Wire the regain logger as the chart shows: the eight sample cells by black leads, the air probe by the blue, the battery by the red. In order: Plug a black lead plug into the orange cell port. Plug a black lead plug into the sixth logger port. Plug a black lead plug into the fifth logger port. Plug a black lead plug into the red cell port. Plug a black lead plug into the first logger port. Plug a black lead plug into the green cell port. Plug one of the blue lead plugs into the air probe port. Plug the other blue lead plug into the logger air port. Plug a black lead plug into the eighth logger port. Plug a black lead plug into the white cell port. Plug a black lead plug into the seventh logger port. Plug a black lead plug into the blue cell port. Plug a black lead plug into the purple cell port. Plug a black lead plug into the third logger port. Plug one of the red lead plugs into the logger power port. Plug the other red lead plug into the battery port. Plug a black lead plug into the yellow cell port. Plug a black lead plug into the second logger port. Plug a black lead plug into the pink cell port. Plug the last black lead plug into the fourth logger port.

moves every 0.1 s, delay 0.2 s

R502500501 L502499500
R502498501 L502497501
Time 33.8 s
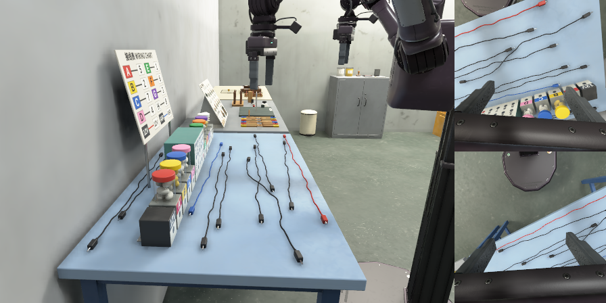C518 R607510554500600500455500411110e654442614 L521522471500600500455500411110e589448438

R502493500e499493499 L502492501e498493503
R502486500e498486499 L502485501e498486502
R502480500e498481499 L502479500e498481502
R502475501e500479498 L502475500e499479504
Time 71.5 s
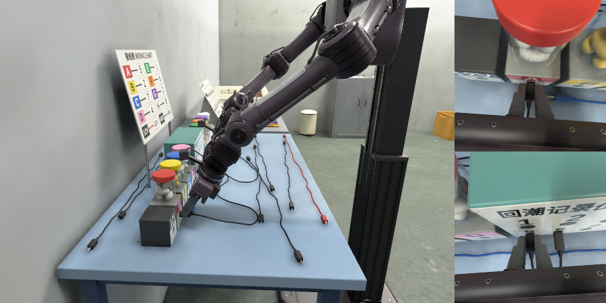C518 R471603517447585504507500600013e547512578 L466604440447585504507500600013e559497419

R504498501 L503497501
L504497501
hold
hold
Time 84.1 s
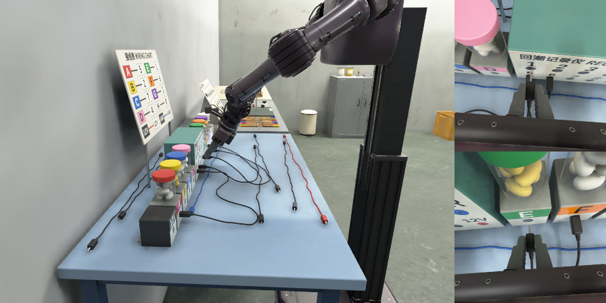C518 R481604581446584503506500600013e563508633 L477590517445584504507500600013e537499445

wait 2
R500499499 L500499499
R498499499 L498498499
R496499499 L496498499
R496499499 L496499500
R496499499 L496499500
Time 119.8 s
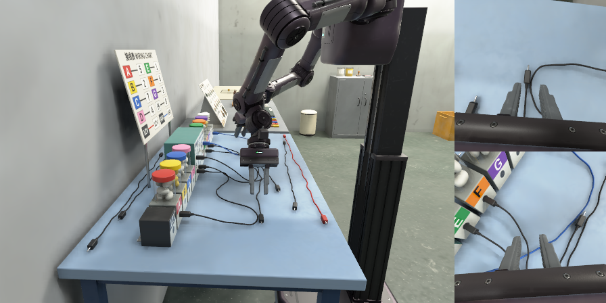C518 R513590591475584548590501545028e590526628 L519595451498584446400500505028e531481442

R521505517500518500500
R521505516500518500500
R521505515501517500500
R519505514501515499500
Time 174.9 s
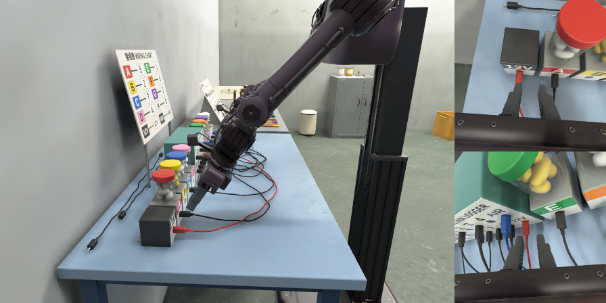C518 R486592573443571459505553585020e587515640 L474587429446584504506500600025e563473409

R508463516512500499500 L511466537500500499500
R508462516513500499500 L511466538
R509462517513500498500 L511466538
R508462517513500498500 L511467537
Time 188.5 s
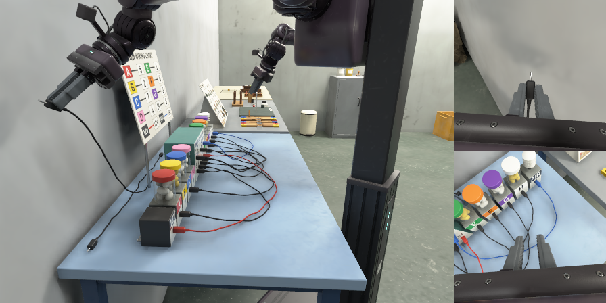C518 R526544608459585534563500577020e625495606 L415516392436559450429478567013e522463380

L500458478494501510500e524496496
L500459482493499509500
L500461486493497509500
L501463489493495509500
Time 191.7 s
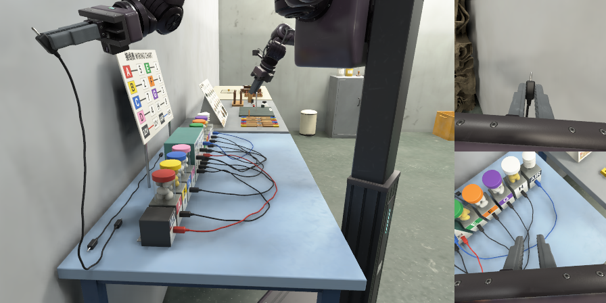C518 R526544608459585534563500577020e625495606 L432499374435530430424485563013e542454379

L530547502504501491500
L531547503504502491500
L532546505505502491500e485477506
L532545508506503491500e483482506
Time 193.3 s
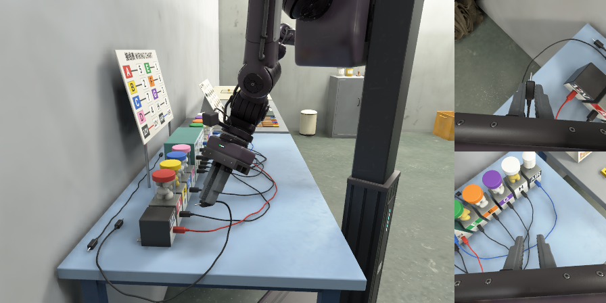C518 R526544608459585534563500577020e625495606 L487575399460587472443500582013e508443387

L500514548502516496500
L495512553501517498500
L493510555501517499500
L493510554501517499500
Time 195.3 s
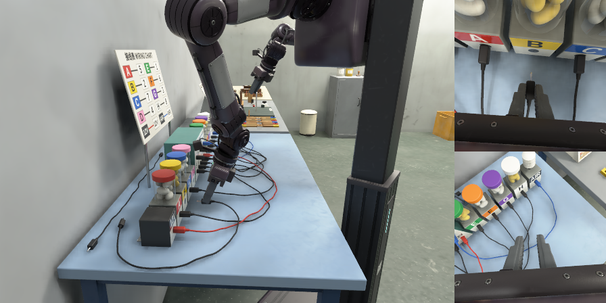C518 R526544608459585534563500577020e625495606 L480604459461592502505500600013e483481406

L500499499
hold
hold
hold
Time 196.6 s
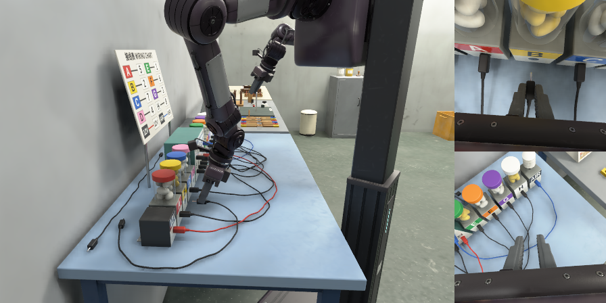C518 R526544608459585534563500577020e625495606 L476604459461592503506500600013e483481405

L496500500
L496500500
L496499500
L496499500
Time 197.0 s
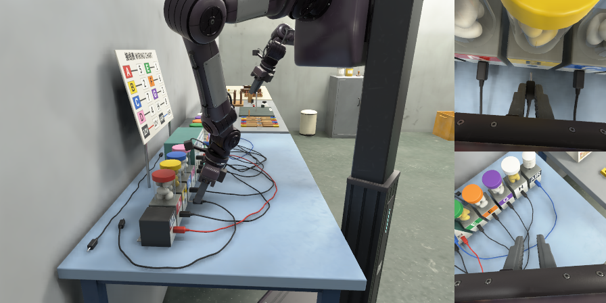C518 R526544608459585534563500577020e625495606 L473604459461592503506500600013e482480406

L495499500
L495499500
L496500500
L496500500
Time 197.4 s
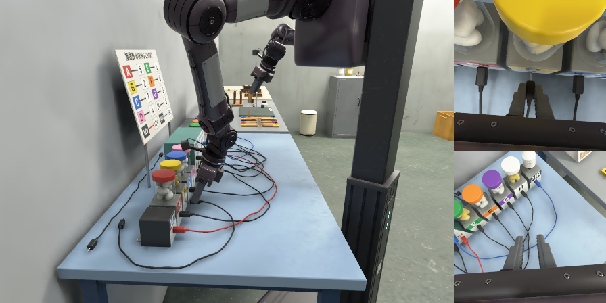C518 R526544608459585534563500577020e625495606 L471604459461592503506500600013e482480406

L495500500
L493500500
L493500500
L492500500
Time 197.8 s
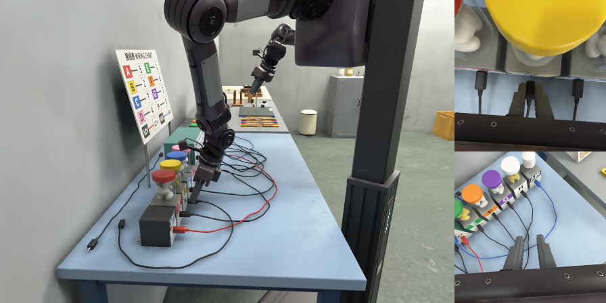C518 R526544609459585534563500577020e625495606 L470604459461592503506500600013e482480406

L490500500500500501500
L489500500
L488500500
L490500500
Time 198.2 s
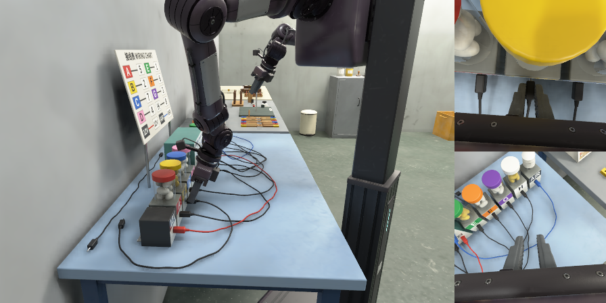C518 R527544609459585534563500577020e625495606 L469604459463593503507500600013e482480406

hold
L493500500
L495500500
L497500500
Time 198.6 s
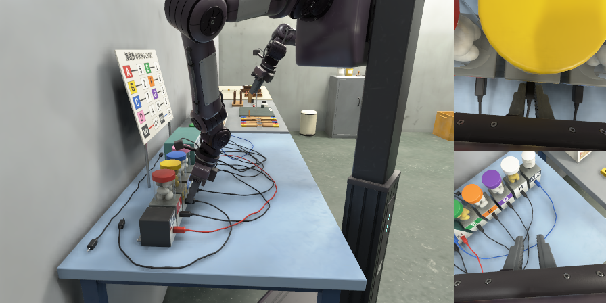C518 R527544609459585534563500577020e625495606 L468604459463593502507500600013e482480406

L499500500
L501500499
L503500499
hold
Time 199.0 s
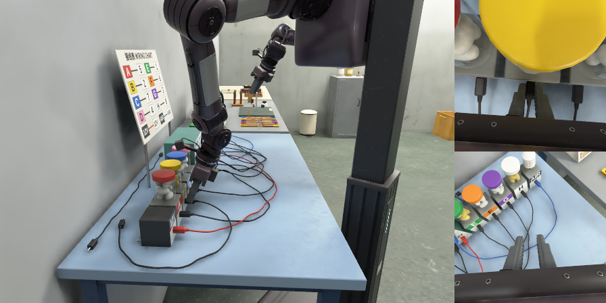C518 R526544609459585534563500577020e625495606 L468604459461592503506500600013e482480406

hold
L503499499500500500514
L503499499500500500512
hold
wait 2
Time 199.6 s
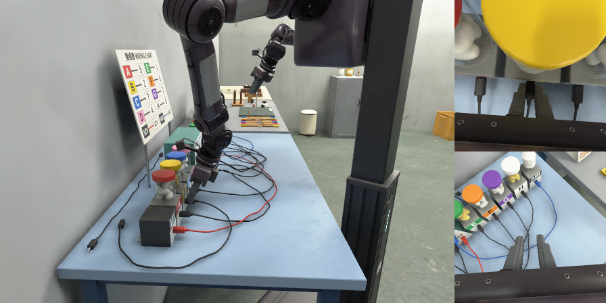C518 R526544608459585534563500577020e625495606 L468604459461592503506500600013e482480406

L501499500
L502497501
L504492500
L507484496500502500507
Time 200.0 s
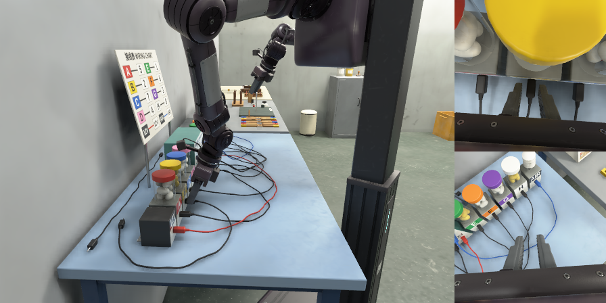C518 R526544608459585534563500577020e625495606 L469604459461592503506500600025e482480405

L511476489500504500500
L515473478500507500500
L516476467500512500500
L513479460500516501500
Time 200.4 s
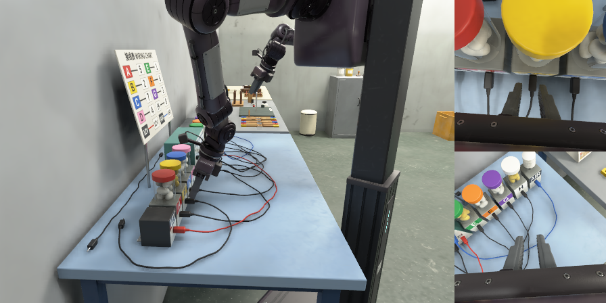C518 R526544609459585534563500577020e625495606 L472596456461592504511500599032e487470398

L508481457501518501500e528462481
L502483458501519501500
L495483461501519501500
L489483464500519501500
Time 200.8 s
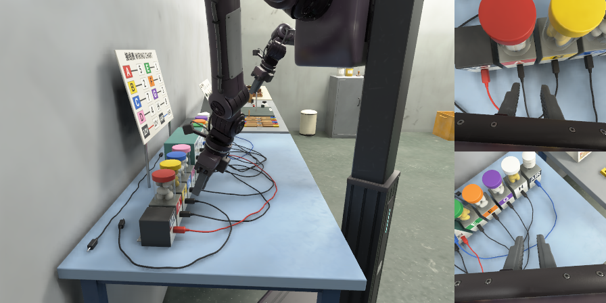C518 R526544608459585534563500577020e625495606 L476586438463592514535500594032e499453390

L482483467500519501500
L477484470501519501500
L474485472501518501500
L472487476501518501500
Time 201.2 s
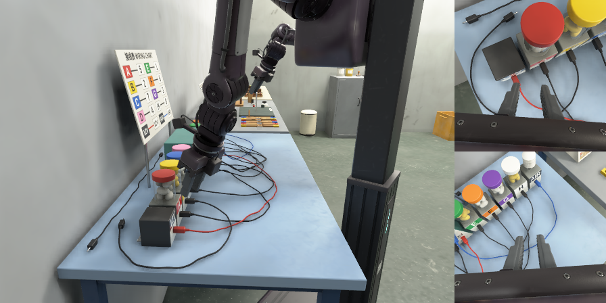C518 R526544608459585534563500577020e625495606 L470579422467591525561500579032e506442389

L471492482502519501500e497504500
L470499491502519501500
L469506499502518502500
L467513507503518502500
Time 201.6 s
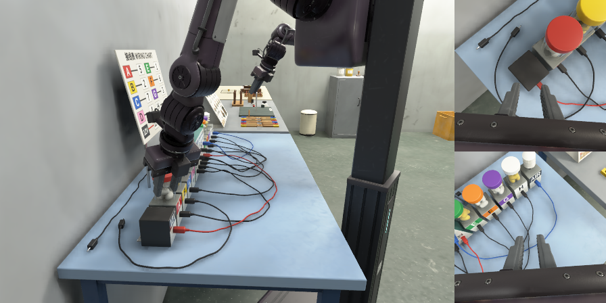C518 R526544608459585534563500577020e625495606 L456575413475590536581499558032e504443389

L466520515503518502500
L465524519503519502500
L465526521504518502500
L468525521504517501500
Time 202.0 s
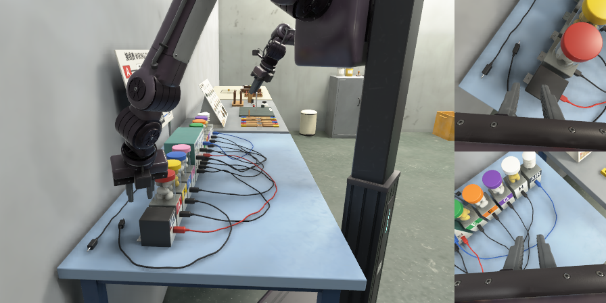C518 R526544608459585534563500577020e625495606 L441582417484587546595500533032e493458393

L472522518503515501500
L478516514502511501500
L486510510501507501500
L493505505500504501500
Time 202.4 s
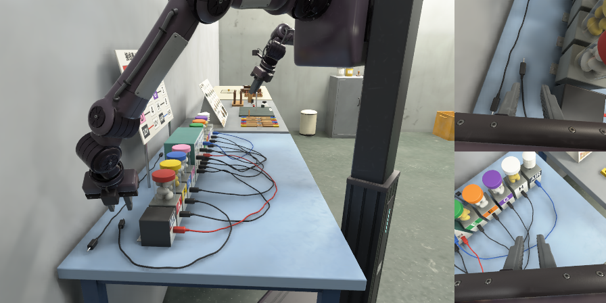C518 R526544608459585534563500577020e625495606 L427593426496584554600499508032e484477403

hold
hold
L502499500500500500500
L501499500
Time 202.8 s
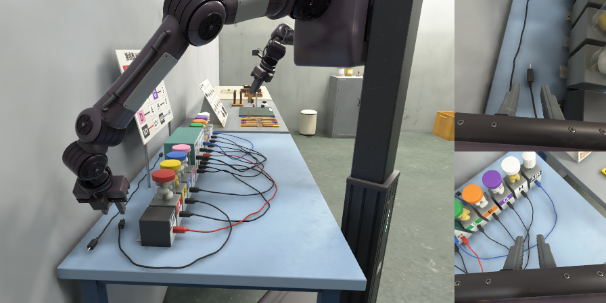C518 R526544608459585534563500577020e625495606 L424596428499584554600500503032e483480405

hold
hold
hold
hold
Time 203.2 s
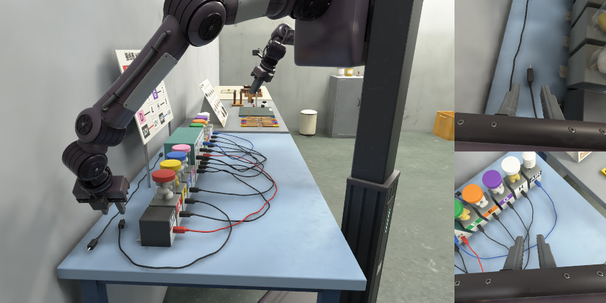C518 R526544608459585534563500577020e625495606 L423596428499584555600500502032e482480406

L503498501
hold
hold
hold
L501504503500499500495
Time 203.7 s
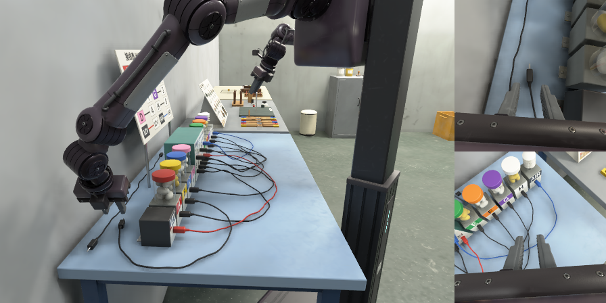C518 R526544608459585534563500577020e625495606 L424595428499584554600500502032e483480405

L501509507500498500500
L501517512500497500500
L500523515500496501500
L501523516500497501500
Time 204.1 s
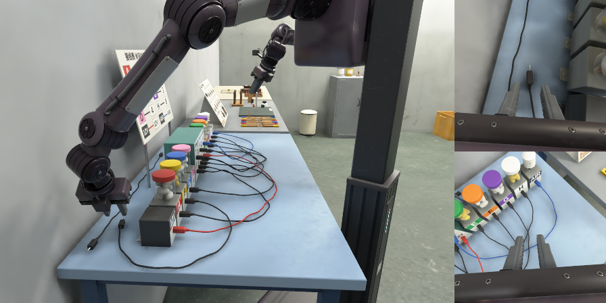C518 R526544608459585534563500577020e625495606 L424600431498584555600499505030e482484407

L501519513500497500500
L500513509
L501508506
hold
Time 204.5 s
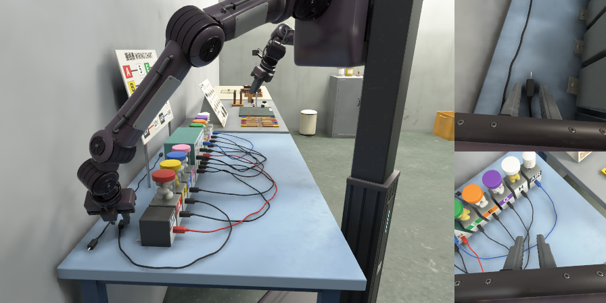C518 R526544608459585534563500577020e625495606 L423609437495584555600499509027e482492412

hold
L501499500500500501473
hold
hold
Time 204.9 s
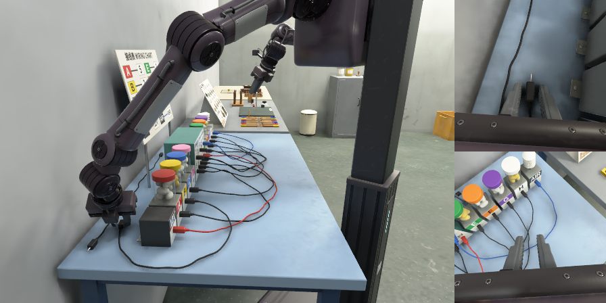C518 R526544608459585534563500577020e625495606 L423610438495584555600500509027e482493413

hold
hold
hold
hold
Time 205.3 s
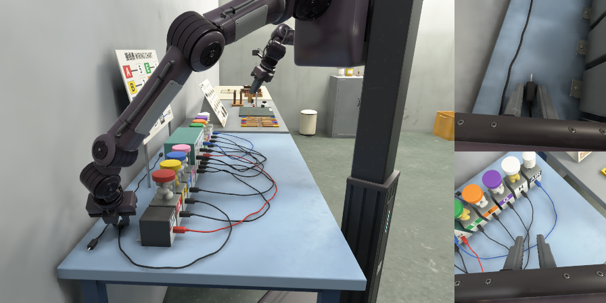C518 R526544608459585534563500577020e625495606 L423610438495584555600500509014e482493413

hold
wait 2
L502494497
L502488493
L503478487500498500500
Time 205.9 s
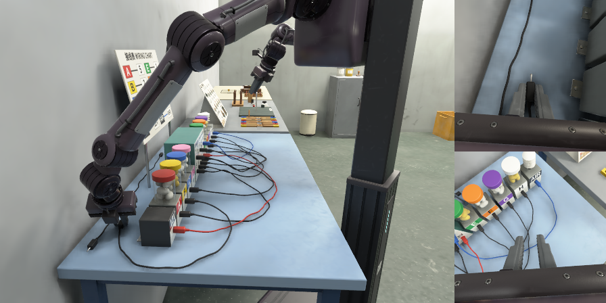C518 R526544608459585534563500577020e625495606 L423609437495584555600500509013e482492412

L505469483500496500500
L506461479500493500500
L507457478500490499500
L512460479500488499500
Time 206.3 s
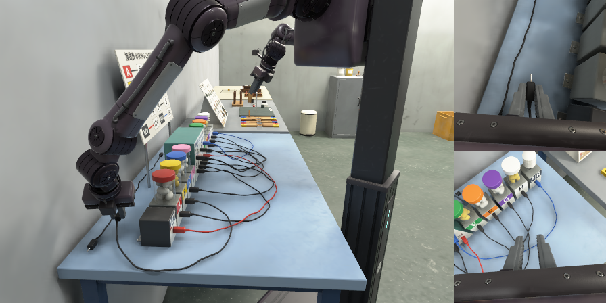C518 R526544608459585534563500577020e625495606 L424597430491584554599500516013e485478402

L517464482501486500500
L524471484501484500500
L530478487500483500500
L537487490500483500500e518471491
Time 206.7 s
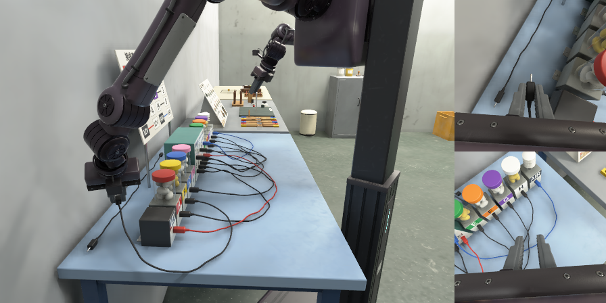C518 R526544608459585534563500577020e625495606 L431581421480584551593500537013e491459394

L543493492501483501500
L547497494501482501500
L550500494500482500500
L549501495500482500500
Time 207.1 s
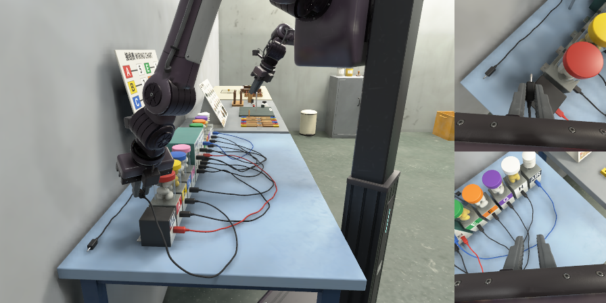C518 R526544608459585534563500577020e625495606 L450578417466584543579500561013e499447391

L549501495500482500500
L547501498500483500500
L543501502500484500500
L537501510500485500500
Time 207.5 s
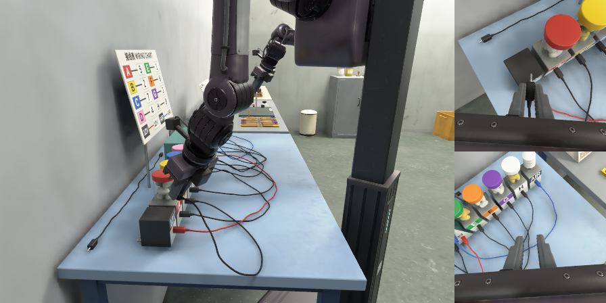C518 R526544608459585534563500577020e625495606 L471578415456584532559500581013e500445391

L529501519500487500500
L520502530500490500500
L513503538500492500500
L506503545500494500500
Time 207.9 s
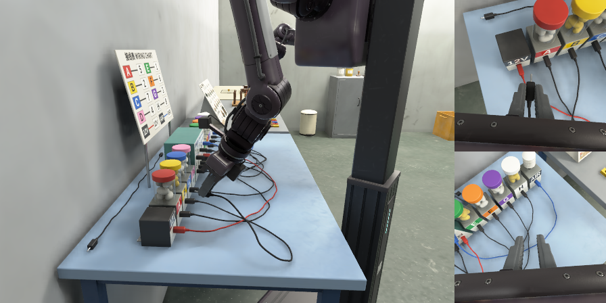C518 R526544608459585534563500577020e625495606 L484579423450584523542500591013e498451391

L501502550500495500500
L500502552500495500500
L500502553500495500500
L500502552501495500500
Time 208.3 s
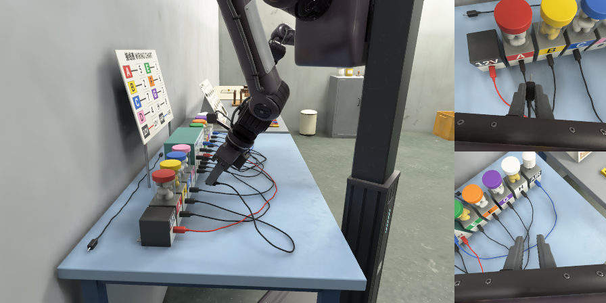C518 R526544608459585534563500577020e625495606 L485580445449584518533500594013e492462393

L500502552500495500500
L500501552500495500500
L500501552500495500500
L501502552500495500500
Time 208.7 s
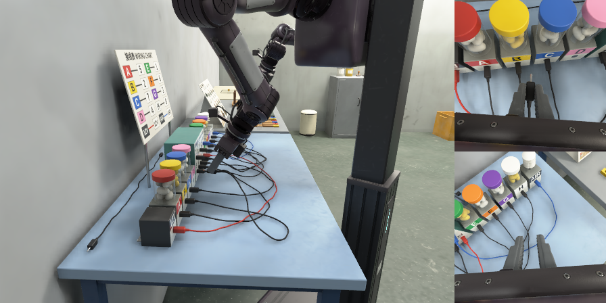C518 R526544608459585534563500577020e625495606 L484581469448584514526500597013e486479402

L501503552500495500500
L501502552500495500500
L501501550500495500500
L502502549501495500500
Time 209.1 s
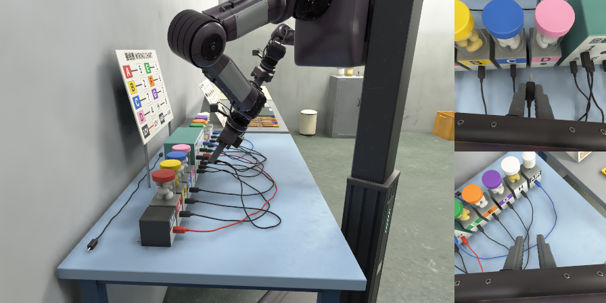C518 R526544609459585534563500577020e625495606 L484583493446584510518500598013e483496414

L501502550501495500500
L499502550500496500500
L497504547500496500500
L493508537501497500500
